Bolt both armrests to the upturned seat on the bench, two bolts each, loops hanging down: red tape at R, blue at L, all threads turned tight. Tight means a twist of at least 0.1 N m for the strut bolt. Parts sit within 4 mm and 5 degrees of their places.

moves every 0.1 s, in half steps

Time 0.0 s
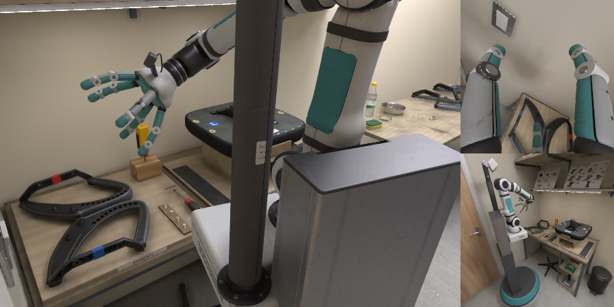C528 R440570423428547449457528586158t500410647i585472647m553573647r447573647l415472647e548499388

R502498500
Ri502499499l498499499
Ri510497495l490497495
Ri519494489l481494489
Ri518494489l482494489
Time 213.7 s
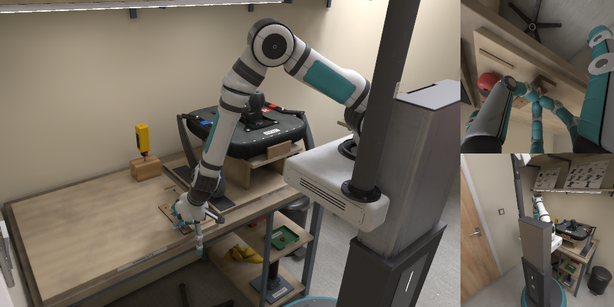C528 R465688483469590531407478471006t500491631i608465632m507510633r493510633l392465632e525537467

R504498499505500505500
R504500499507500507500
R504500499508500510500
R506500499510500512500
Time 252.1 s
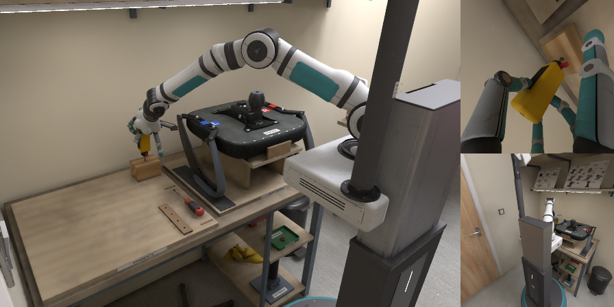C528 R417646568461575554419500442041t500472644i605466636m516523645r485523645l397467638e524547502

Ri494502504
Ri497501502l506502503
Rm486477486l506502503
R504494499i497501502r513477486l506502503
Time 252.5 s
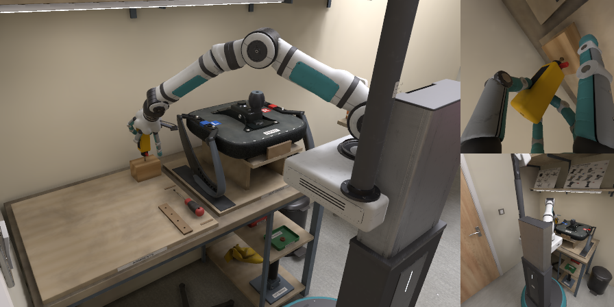C528 R417646568461575554419500442041t500472644i599468640m516523645r485523645l405469642e524547502

R504492499l506502503
hold
hold
hold
R504482499m487477487r512477487l501500501
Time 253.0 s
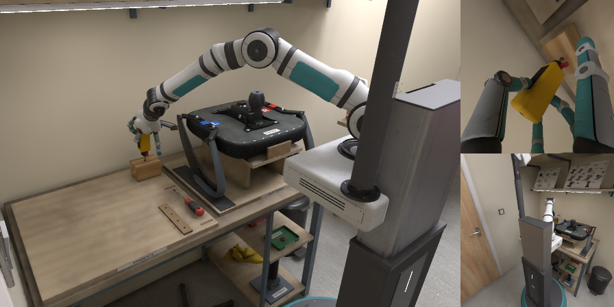C528 R417645568461575553419500442040t500471645i596469642m516523645r485523645l410471645e524547502

R504466499
R504444499
R504430499
R505404497
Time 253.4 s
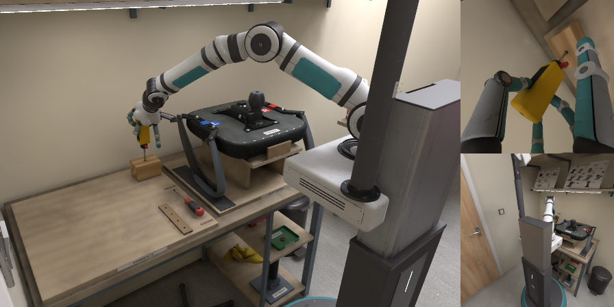C528 R417635568461575554419500442040t500471645i596469642m517523646r485523645l410471645e527542501

R509386494
R524380484t500528484m487477486r511476487
R538386473
R550392463
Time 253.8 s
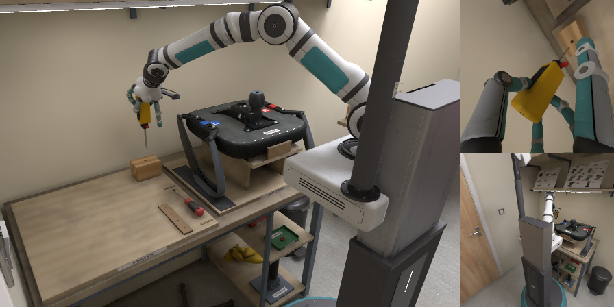C528 R421611565461575554419500441040t500471645i596469642m517523646r485523646l411471645e536529497

R561400459
R569404461
R574406466
R578408469
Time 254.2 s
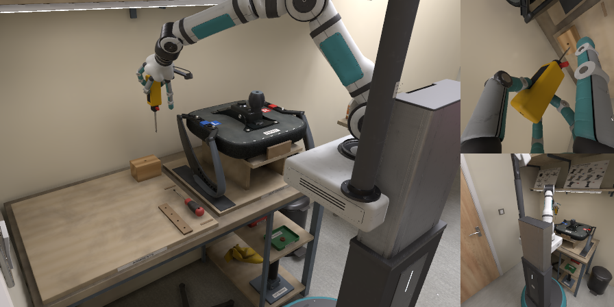C528 R435590556461575554419500441040t500471645i596469642m517523646r485523646l411471645e552513490

R583414472
R592422480m488476486r510476486
R600434488
R610454500
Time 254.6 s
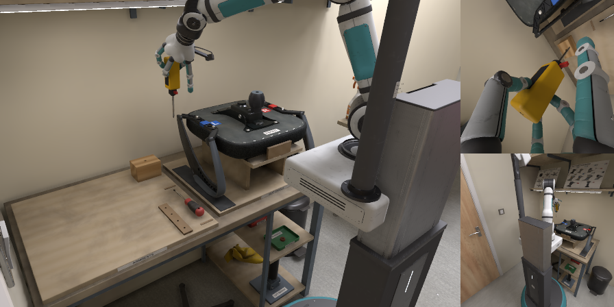C528 R454574552461575554419500441040t500471645i596469642m517523646r484522646l411471645e572503483

R618476510
R620500520
R614518523
R588530520
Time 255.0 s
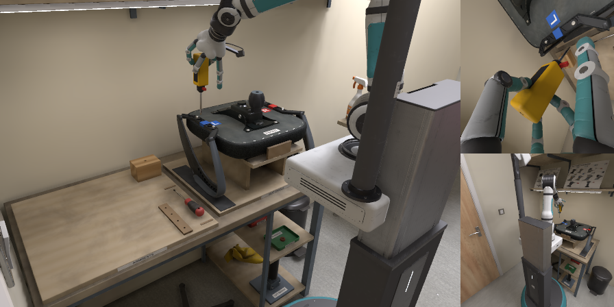C528 R479573555461575554419500441040t500471645i596469642m517523645r484522646l411471645e591498477

R561534512
R533530507
R516522503
R508508502m489476486r509475486
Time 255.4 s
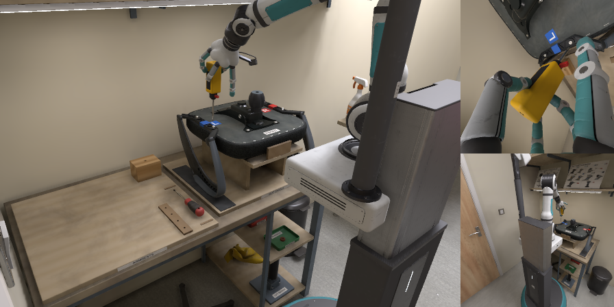C528 R487580557461575554419500441040t500471645i596469642m517523645r484522646l411471645e594498476

hold
hold
hold
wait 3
R504498501
